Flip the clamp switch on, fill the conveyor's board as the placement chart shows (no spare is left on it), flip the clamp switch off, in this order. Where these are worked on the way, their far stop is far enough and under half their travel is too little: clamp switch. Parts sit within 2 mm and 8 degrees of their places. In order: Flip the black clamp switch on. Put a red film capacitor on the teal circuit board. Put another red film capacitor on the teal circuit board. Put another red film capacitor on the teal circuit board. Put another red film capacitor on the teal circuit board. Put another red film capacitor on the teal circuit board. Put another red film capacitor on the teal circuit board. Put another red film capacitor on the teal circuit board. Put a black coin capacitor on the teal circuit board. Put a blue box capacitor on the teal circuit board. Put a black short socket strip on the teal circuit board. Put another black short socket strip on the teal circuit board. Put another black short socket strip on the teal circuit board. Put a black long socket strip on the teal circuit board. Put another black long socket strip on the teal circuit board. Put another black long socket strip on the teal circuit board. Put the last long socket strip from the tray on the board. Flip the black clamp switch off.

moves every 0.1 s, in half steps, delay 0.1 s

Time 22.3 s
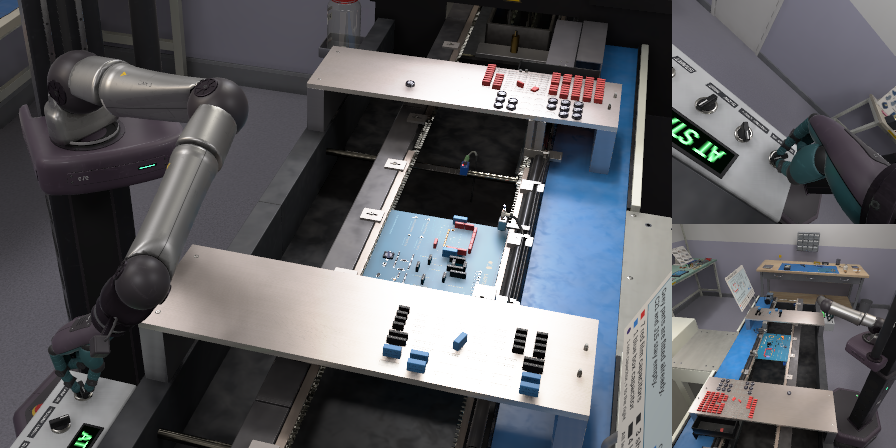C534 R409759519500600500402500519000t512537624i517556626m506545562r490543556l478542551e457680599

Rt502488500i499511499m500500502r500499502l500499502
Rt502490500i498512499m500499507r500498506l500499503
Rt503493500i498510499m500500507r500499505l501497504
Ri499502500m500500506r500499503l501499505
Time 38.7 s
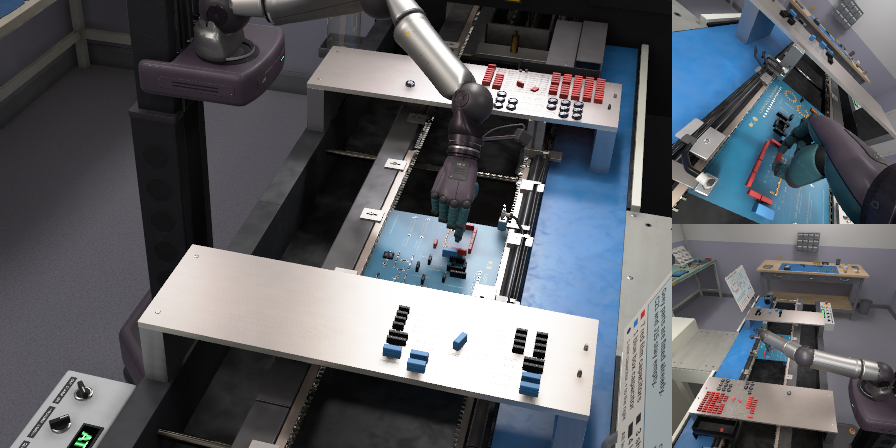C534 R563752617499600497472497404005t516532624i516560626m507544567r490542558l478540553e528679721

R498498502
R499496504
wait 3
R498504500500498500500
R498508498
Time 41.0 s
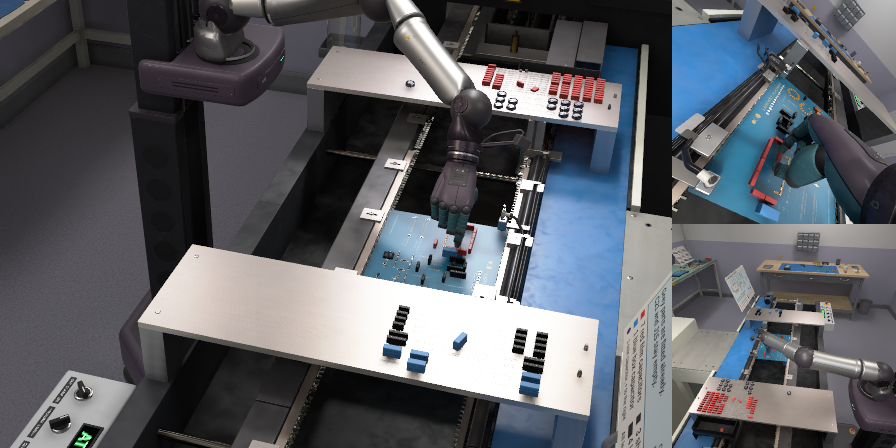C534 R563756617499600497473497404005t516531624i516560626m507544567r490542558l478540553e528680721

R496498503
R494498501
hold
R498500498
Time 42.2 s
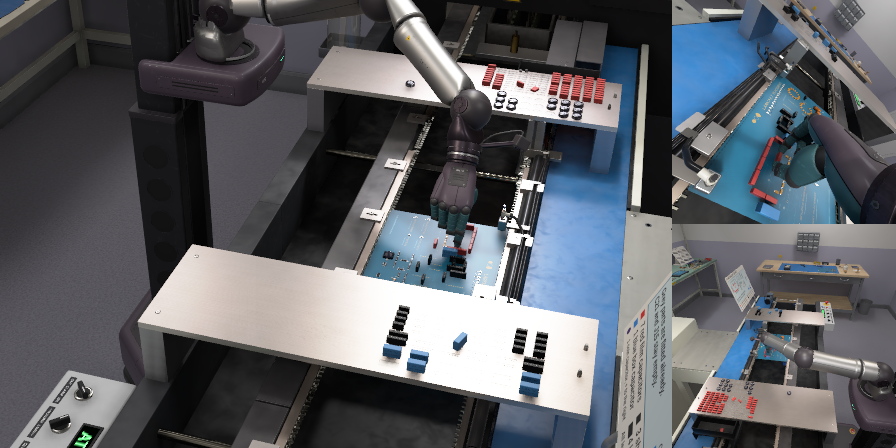C534 R563756617499600497473497404006t515531624i516560626m507544567r490542558l478540553e528680721

Rt501497500i500503500
Rt501495500i500504500
hold
Rt500499500i500503500m500500502r500500502l500500502
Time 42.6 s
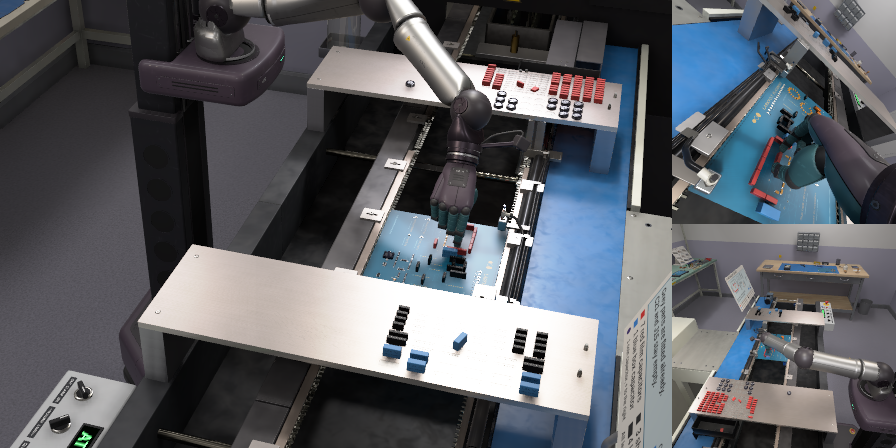C534 R563756617499600497473497404010t516528625i516563626m507544567r490542558l478540553e528680721

Rm500501504r500498503l501498503
Rt499501500r501497504l501498503
Ri499500499m499501503r500498503l501499503
Rr500500502
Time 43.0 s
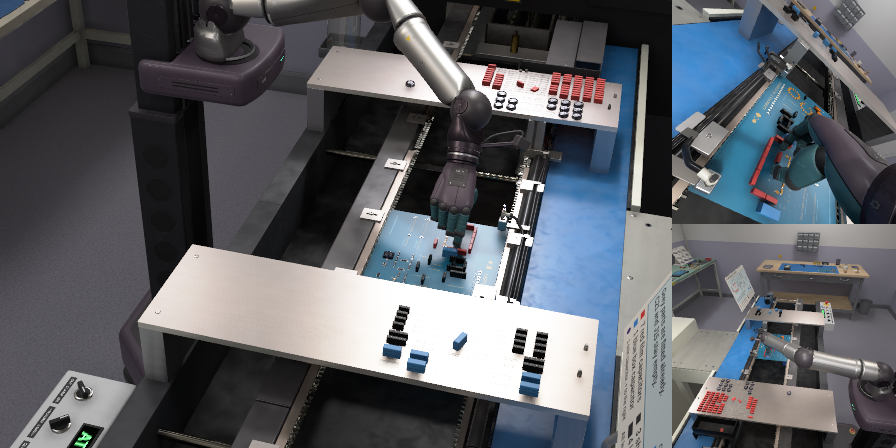C534 R563756617499600497473497404013t516527625i516566626m507544570r490540562l479539556e528680721

Rm500500502r500500502
Rr500500502l500500502
R498494500m500500502r500500502
R498484500m500500501r500501501e501500504
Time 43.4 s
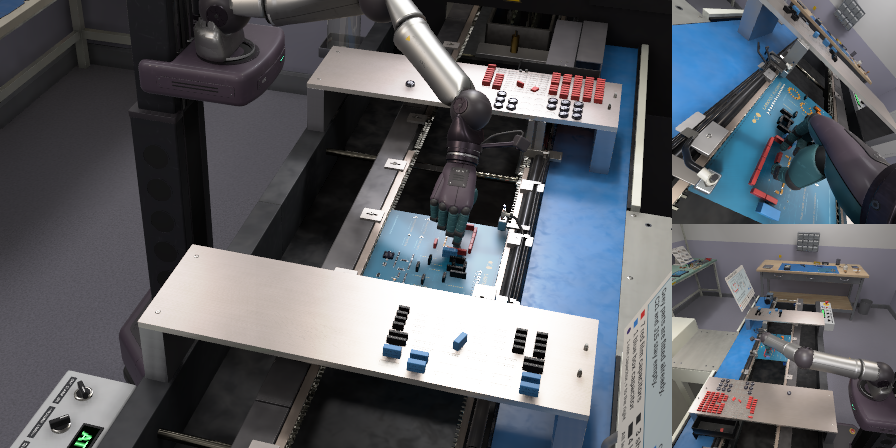C534 R563756617499600497473497404013t515527625i515566625m506545572r490539564l479539558e528680721

R498466502m500499501r500501501
R499448506500498500500m500499501
R504434526500494500500
R507430543500488500500
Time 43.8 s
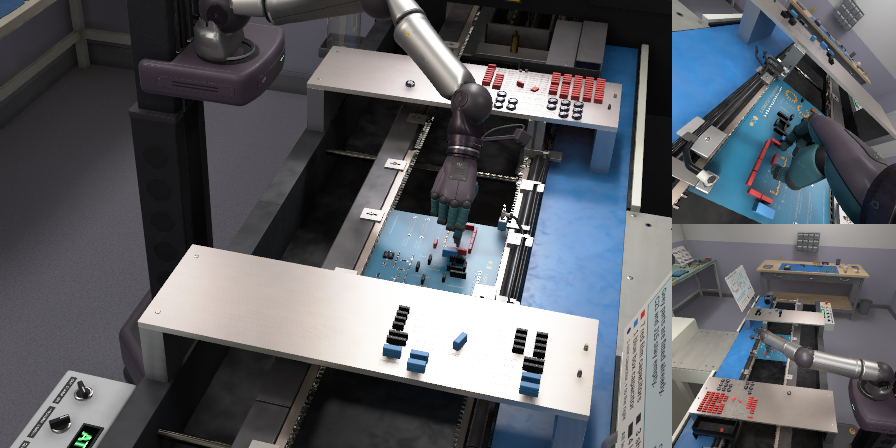C534 R563752617499600497473497404012t515527625i515566625m507544574r490540566l479539559e528678722

R508440553500476500500
R508454551500466500500
R507464545500456500500
R507468543500454500500
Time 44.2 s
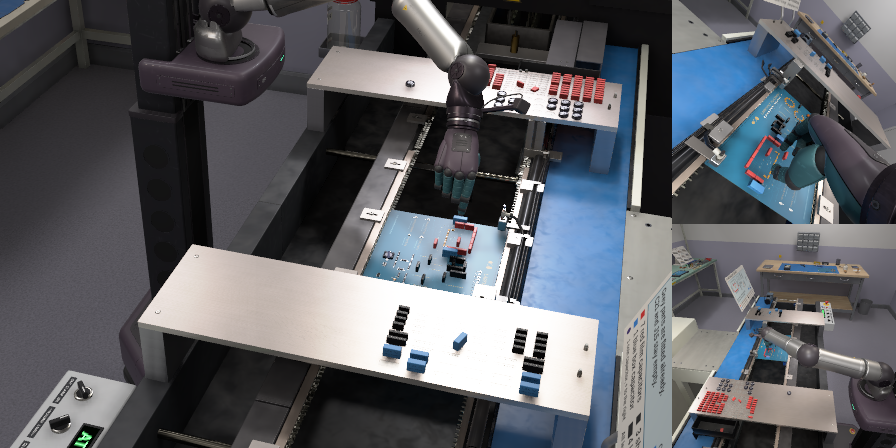C534 R565741625500600497485497401012t515527625i515566625m506543574r490540566l479539559e527667731

R507470543500452500500
R507470543500452500500
R509470543500452500500
R509470543500452500500
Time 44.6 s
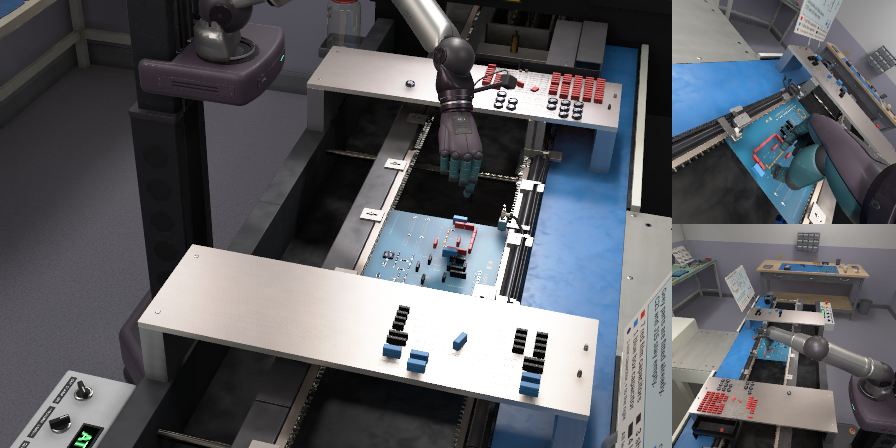C534 R566736632501600497513497401012t515527625i515566625m506543574r490540566l479539559e521654735

R507472543500452500500
R507470543500452500500
R507470543502454500500
R509470543502452500500
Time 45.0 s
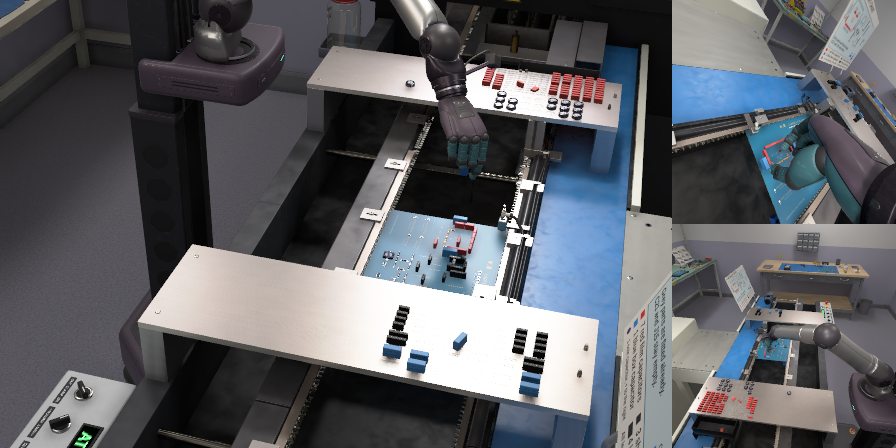C534 R568731640501600497541497409012t515527625i515566625m506543574r490540566l479539559e512640733

R507474543502452500500
R507474543500452500500
R507474545500452498500
R509476547500452498500
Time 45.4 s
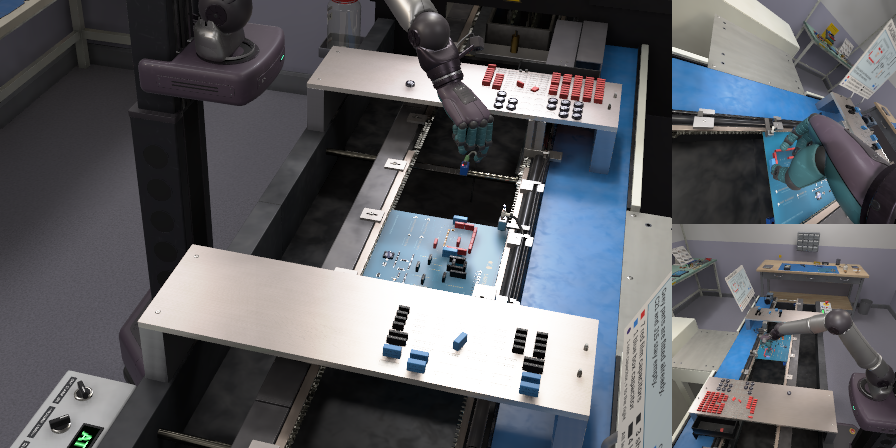C534 R570727648502600498565497424012t515527625i515566625m506543574r490540566l479539559e501630726

R509478547500452498500e446474462
R510480549500452500500e452480465
R510482549500452500500
R510486551502452500500
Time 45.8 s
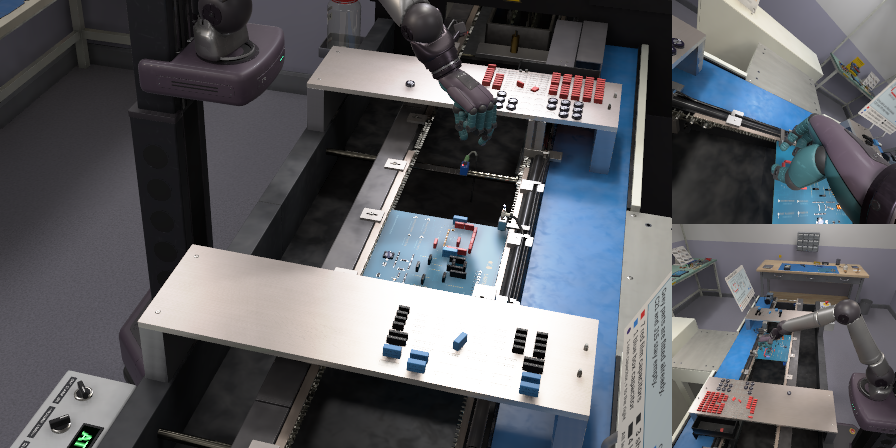C534 R572723657503600498586497449012t515527625i515566625m506543574r490540566l479539559e489624718

R508488549502452500500
R508492551502452500500
R510492551500454500500
R510494551500454500500
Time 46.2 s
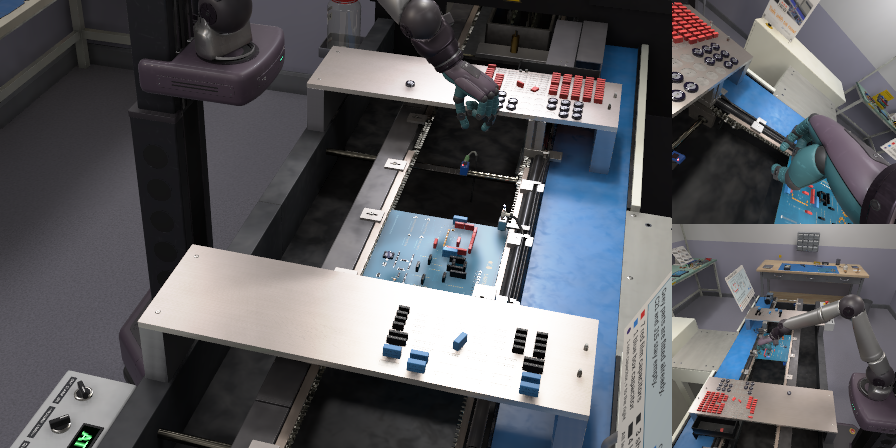C534 R574721665503600499596497473012t515527625i515566625m506543574r490540566l479539559e484623713

R510496551502452500500
R510498551502452500500
R510500551502452500500
R508500551500452500500
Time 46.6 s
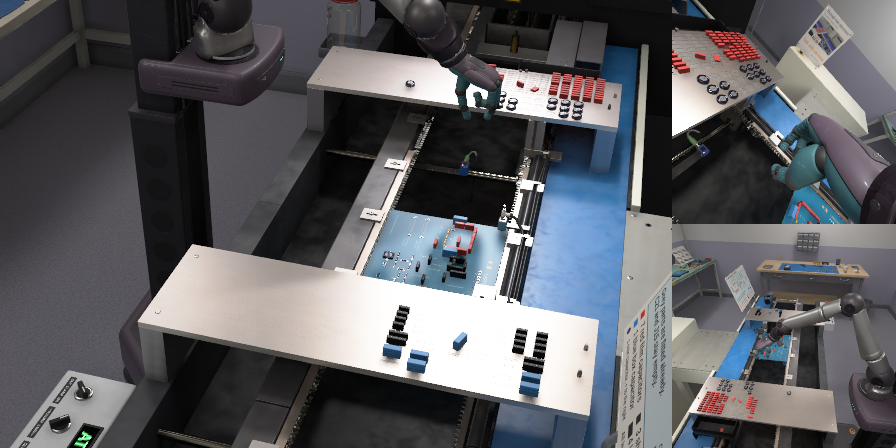C534 R576721675503600500600497504012t515527625i515566625m506543574r490540566l479539559e481625707

R510498551500452500500
R508498551500452500500
R510500553502452500500
R510498551502454500500
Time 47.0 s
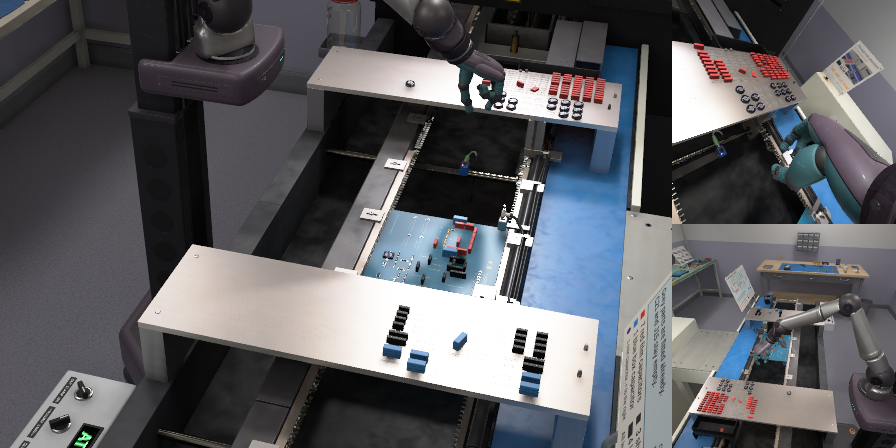C534 R578721683502600500595498530012t515527625i515566625m506543574r490540566l479539559e482626705

R510500551502454500500
R510498551500452500500
R510498551500452500500
R510498553500452500500
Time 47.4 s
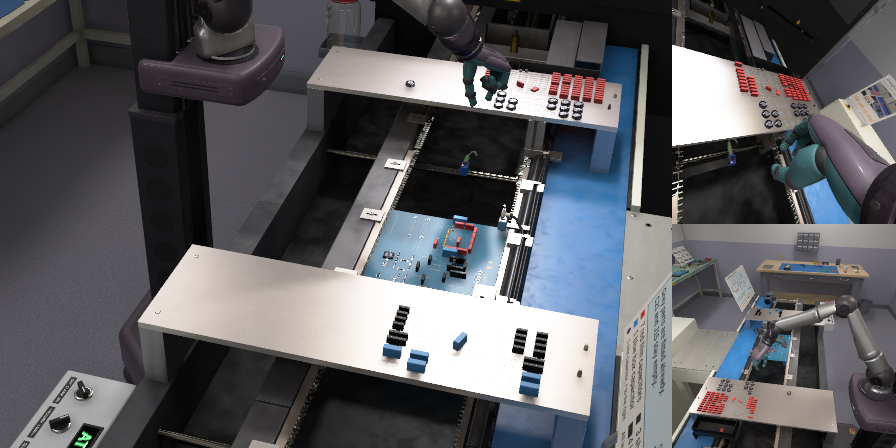C534 R580721692502600502583497555012t515527625i515566625m506543574r490540566l479539559e484630702

R508500553500452500500
R510500553500452500500
R510500551500454500500
R510498551502454500500
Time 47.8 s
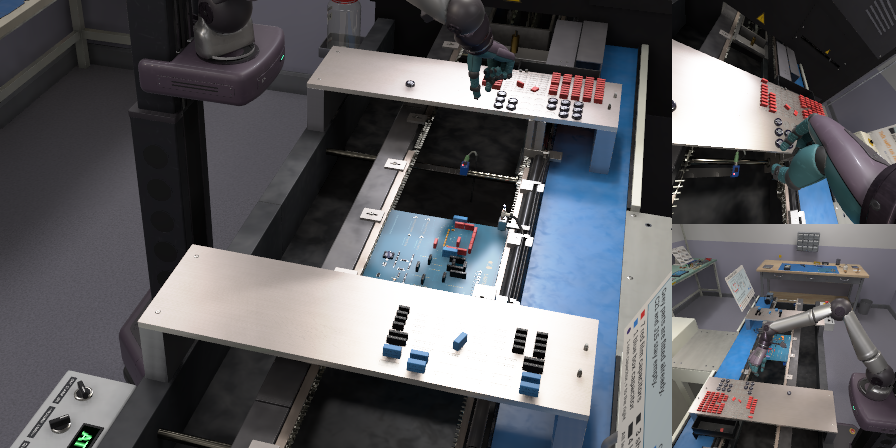C534 R581721701502600502564498577012t515527625i515566625m506543574r490540566l479539559e489634700

R508498551500452500500
R510498553500454500500
R513500569500462500500
R517500584500472500500
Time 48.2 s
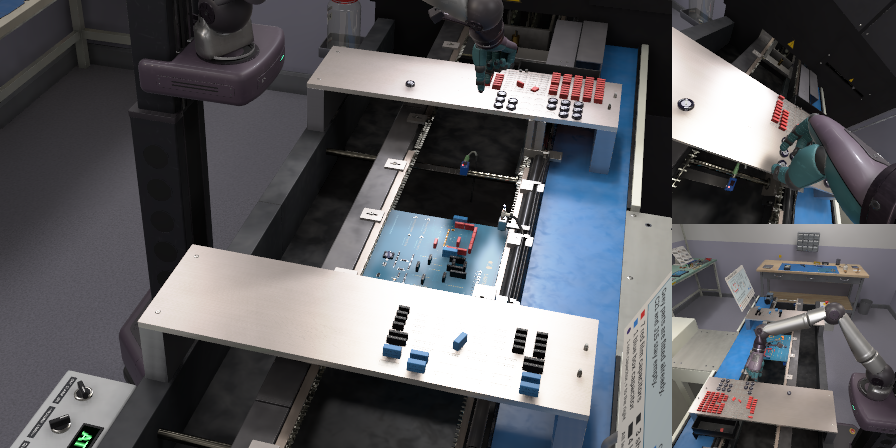C534 R583721710501600502540497592012t515527625i515566625m506543574r490540566l479539559e495638700

R519504594500484500500
R519510594e528500536
R513522569e522504527
R506530540e518508513
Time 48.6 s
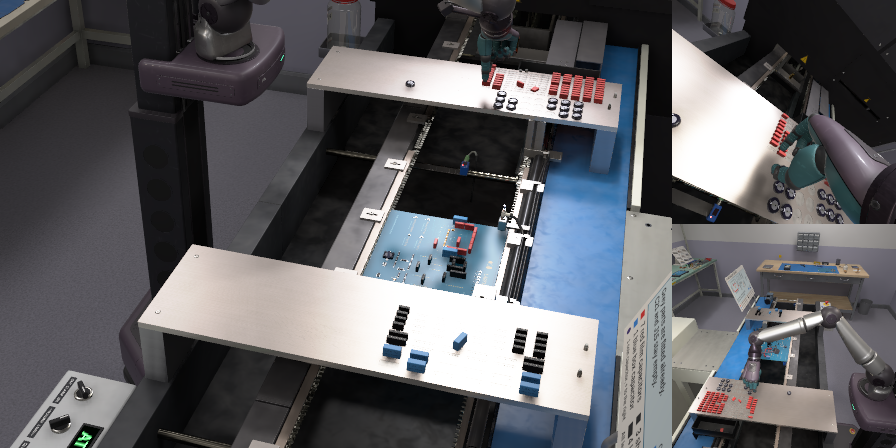C534 R587722725501600502528498596012t515527625i515566625m506543574r490540566l479539559e500640705

R502524514
hold
hold
hold
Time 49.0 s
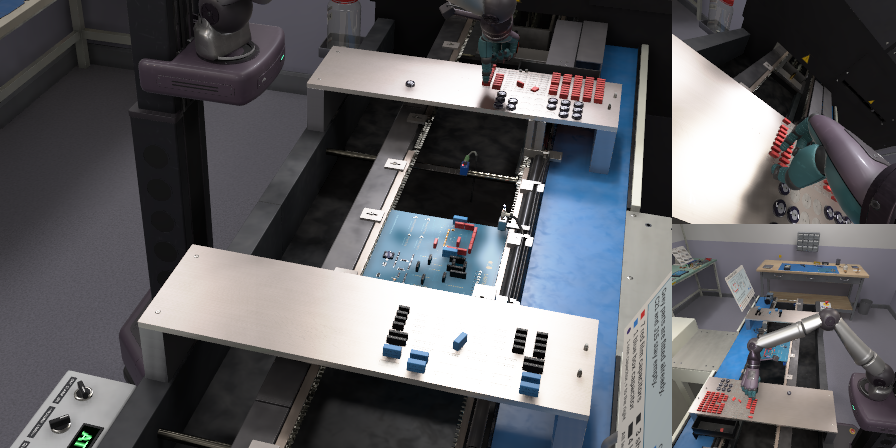C534 R588726730501600502528498596012t515527625i515566625m506543574r490540566l479539559e502641707

hold
Rt500505500i500496500
hold
Ri501496500
Rt500504499i500496499
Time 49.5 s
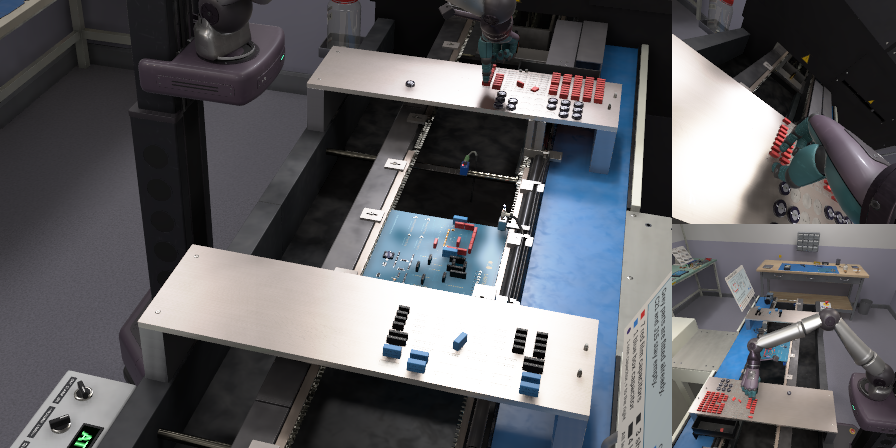C534 R588726730501600502528498596008t515531625i515564625m506543574r490540566l479539559e502641707

Rt501511497i502490497m500500498r500501498l500501498
Rt500504499i500498499m499500500r500501500l500501500
Rt501507498i501494499m500500498r500500498l500501499
Rt500494501i499507502m500500501r500499501l501500501
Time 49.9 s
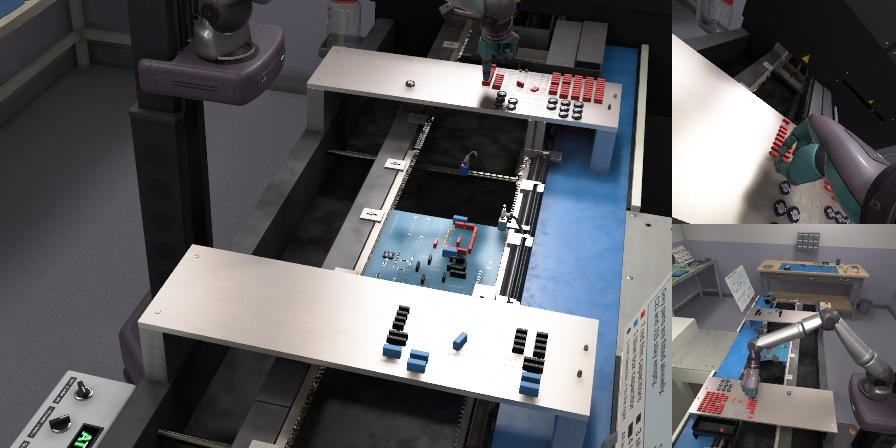C534 R588726730501600502528498596000t516539623i517556623m506543573r490541565l478539558e502641707

Rt499500500i500500501l501500500
Rt499494502i499504502m500500502l500499501
hold
Rt500496501
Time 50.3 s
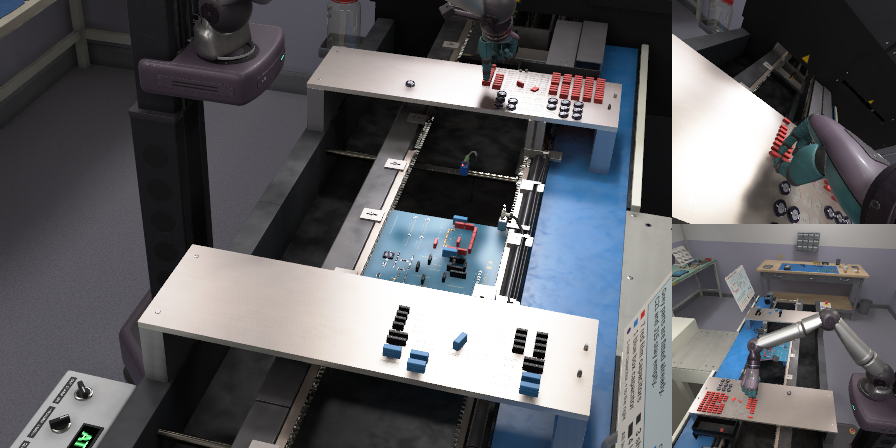C534 R588726730501600502528498596001t515535624i516559626m506543574r490540566l479539559e502641707

R496502501
R496508503
R496512503
R496512503
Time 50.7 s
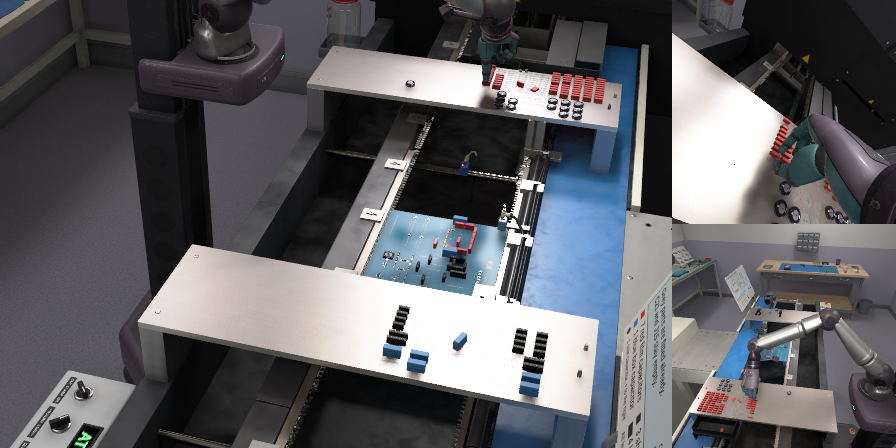C534 R588726730501600502528498596004t515533624i516560626m506543574r490540566l478539560e502641707

R496510503
hold
hold
R498498502
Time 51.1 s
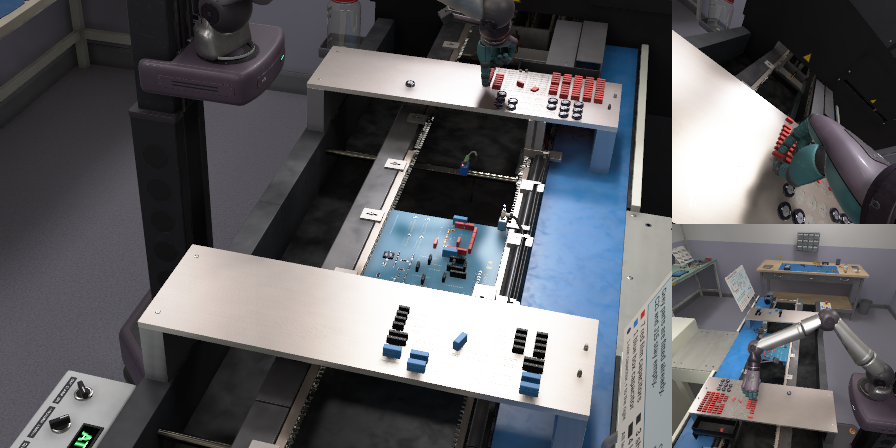C534 R588728730501600502528498596004t515533624i516560626m506543574r490540566l478539560e503641706

R501498504
hold
R501498504
R499498504
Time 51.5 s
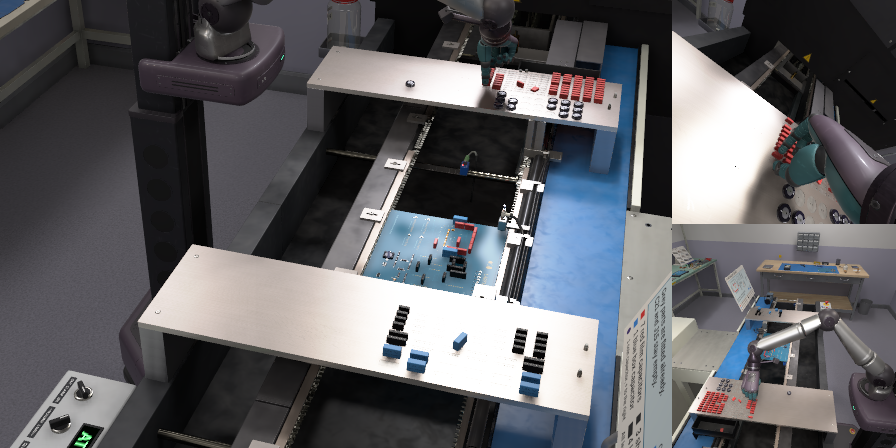C534 R588728731501600502528498596004t515533624i516560626m506543574r490540566l478539560e503641707

R499498504
R499498504
R499500504i500501500
Ri500502500
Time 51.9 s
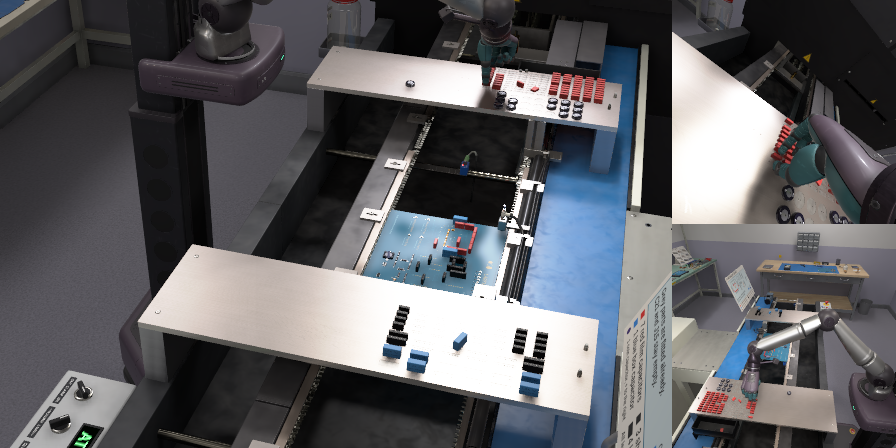C534 R588728732501600502528498596004t515533624i516559626m506543574r490540566l478539560e503641707

R498502502
Ri499503500
R498504500i499504500
hold
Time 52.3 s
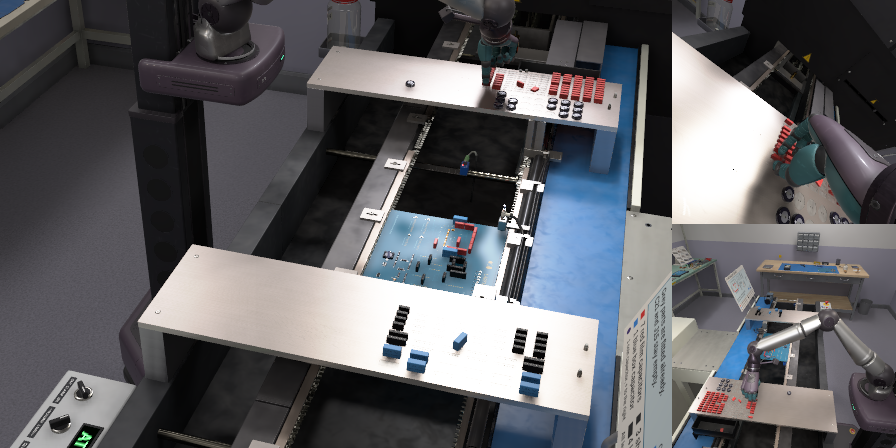C534 R588729732501600502528497596003t515533624i516558625m506544574r490540566l478539560e503641707

R498504498i499505501
R496504499i499506501
R496504499i499506502
R496506499i499507502
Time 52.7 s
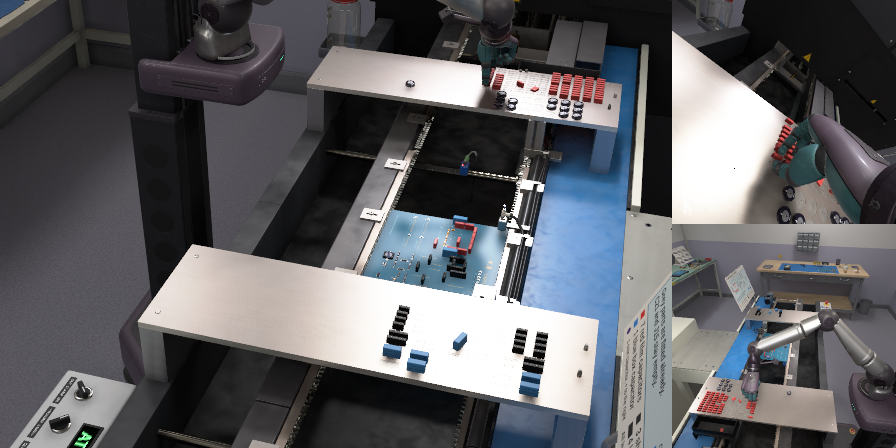C534 R588729732501600502528497596003t515533624i516559624m506544575r490540566l478539560e503642707

R498506498
R498506498i499507502
R498508498
R496508499i498508502
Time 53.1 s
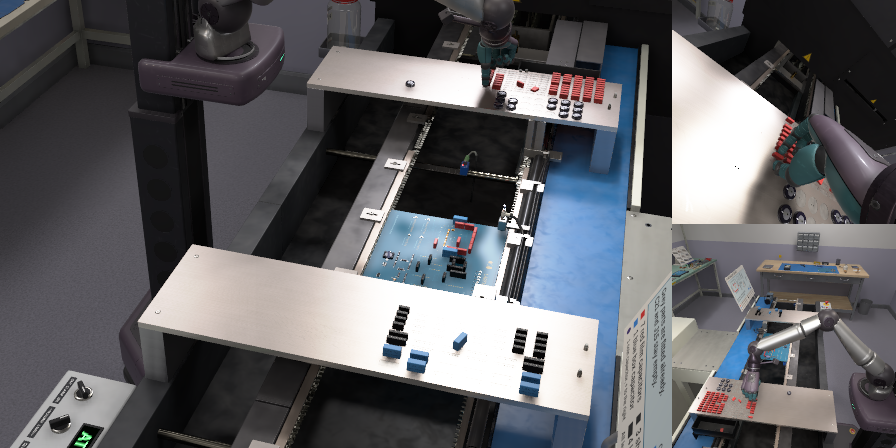C534 R588729731501600503528497596004t515533624i516559625m506544575r490540566l478539560e503642706

hold
hold
Ri498508502
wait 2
Ri498508501
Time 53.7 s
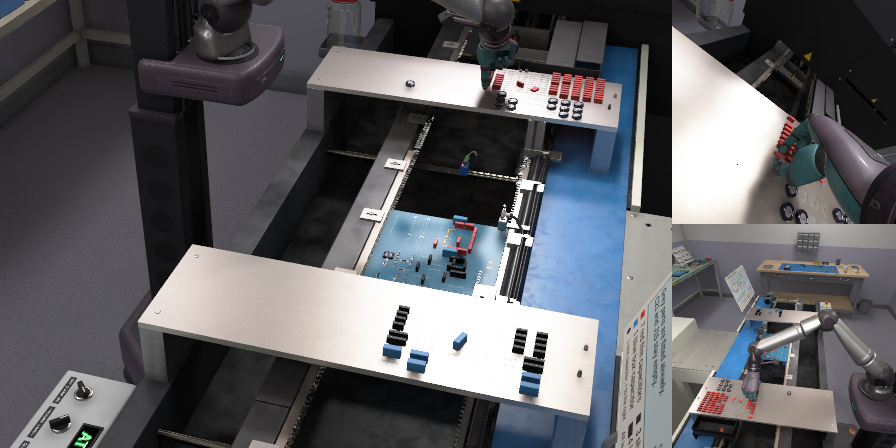C534 R588730730501600502528497596004t515533624i515560626m506544574r490540566l478539560e503642706

R498502502t500505500i500496500
Ri501495500
Rt500505500i500499500
Rt500505500
Rt500503500
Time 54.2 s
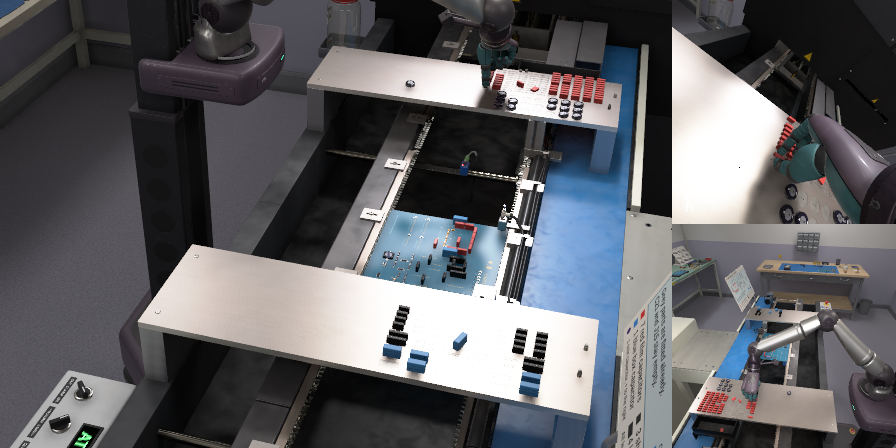C534 R588730731501600502528497596000t515537625i516557626m506544574r490540566l478539560e503642706

Rt500503499i501494499m500500499l501500499
Rt500503498i501491498m500500497r500500497l501501498
Rt500504498i501490497l501500497
Ri501492498m500500497r500500497
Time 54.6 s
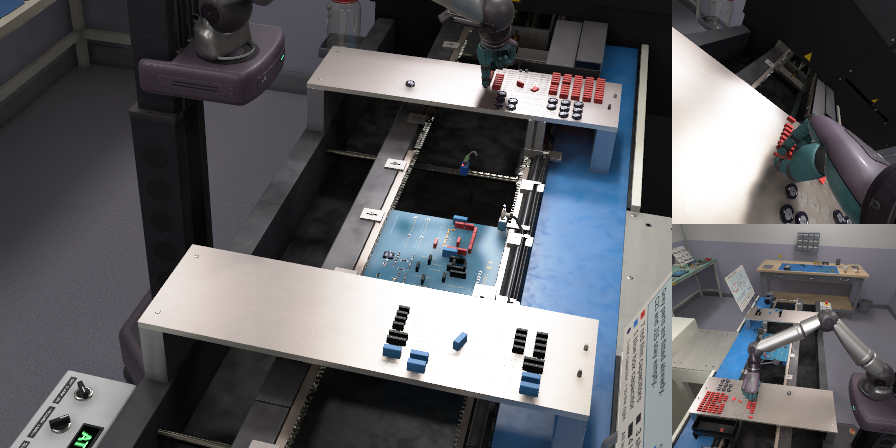C534 R588730731501600502528497596000t515538624i516556626m506544573r490540564l479539558e503642706

R498500500m500500497r500500497l500500498
R498500502t501506499m500500497l500501498
Rm500500497r500501498
R499502504
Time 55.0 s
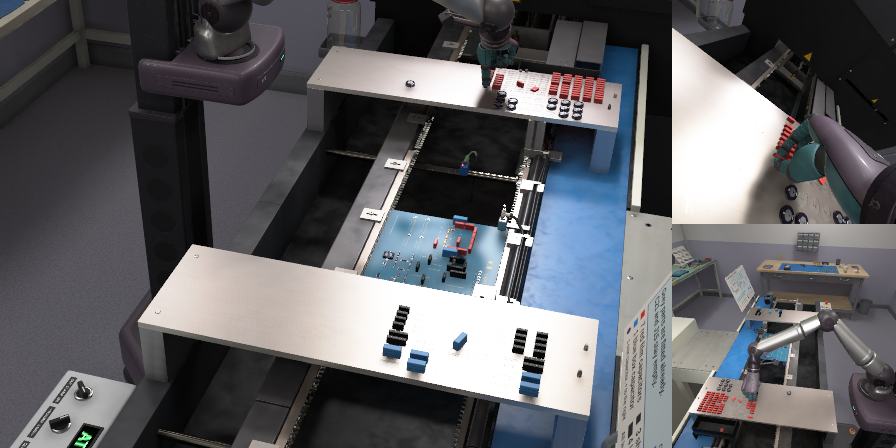C534 R588730731501600502528497596000t515538624i516555626m506544569r490540561l479540555e504642706

R499502504m500500498r500501499l500501498
R499502506
hold
R499500506i501495498r499501499
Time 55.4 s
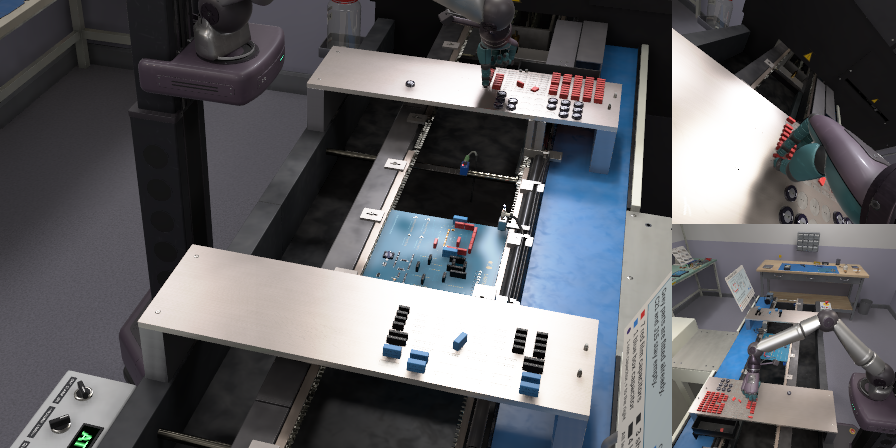C534 R588730732501600502528498596000t515537625i516554626m506544567r490541560l479541553e504642707

hold
R499498504
R499496504
R499492504
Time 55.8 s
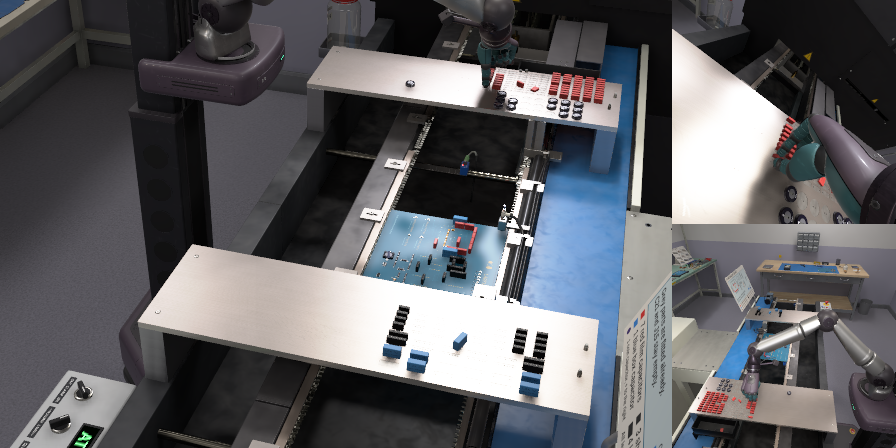C534 R588730732501600502528498596000t515537625i516554625m506544567r490542559l478541553e504642707

R499490504
R499486504
R498484502
R498480502
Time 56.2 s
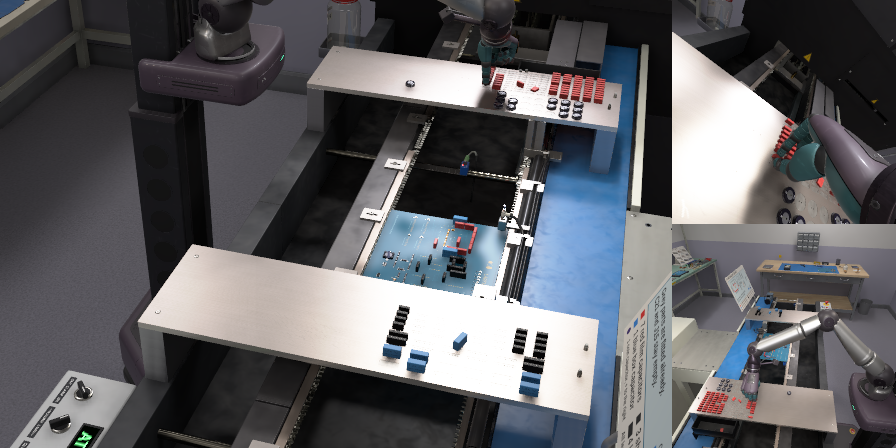C534 R588729732501600502528498596000t515537625i516554625m506544567r490542559l478541553e503642707

R498474500
R498476498
R496484499
hold
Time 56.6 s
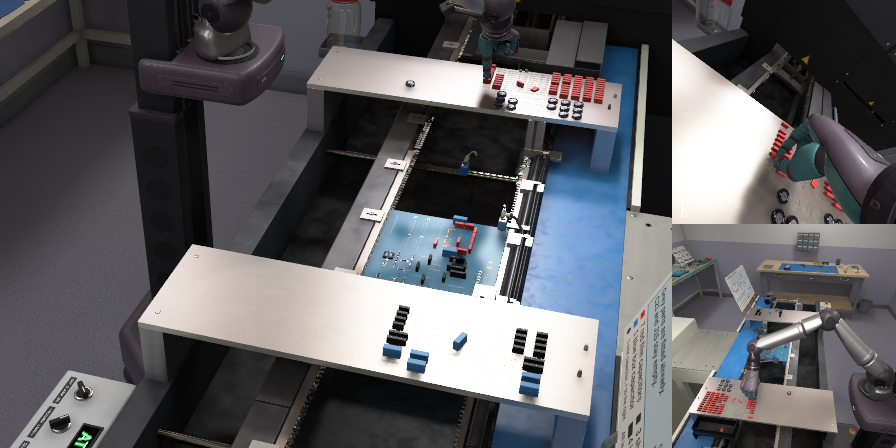C534 R588725733501600502528498596000t515538625i516555626m506544567r490542559l478541553e503640708

hold
R498498500
hold
R497490494
R493478483
R489472457500502500500
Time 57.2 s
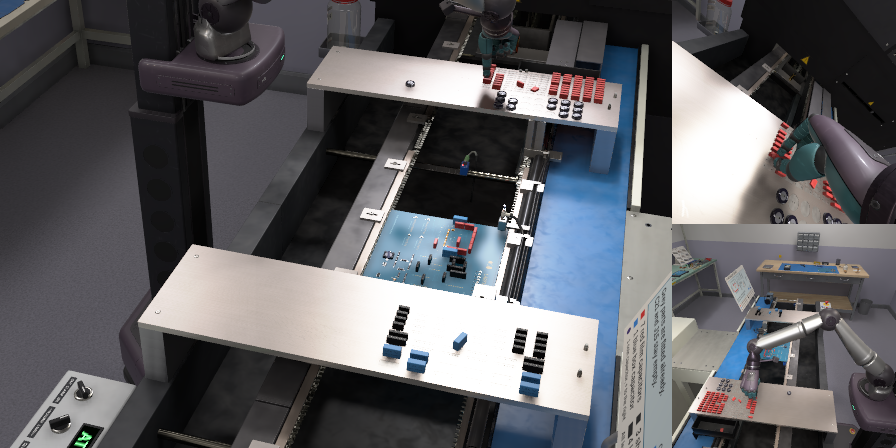C534 R588725732501600502528498596000t515538625i516555626m506544567r490542559l478541553e502640708

R482476426500508500500
R477486402500518500500
R474494395502532500500
R474498397502542500500
